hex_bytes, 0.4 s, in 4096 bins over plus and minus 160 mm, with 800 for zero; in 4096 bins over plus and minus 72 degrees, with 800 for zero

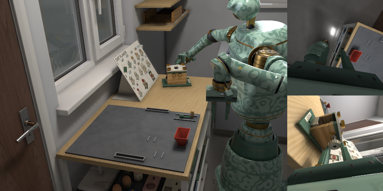R 202 687 1914, -43 0 -90, 0 -100 0, 33. L 268 563 975, 1 100 0, -98 1 20, 38. Base. Camera 772, -2 43 90, 100 5 0

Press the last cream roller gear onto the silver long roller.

83B80886F800800800CA0800800800800800800A6A800800800
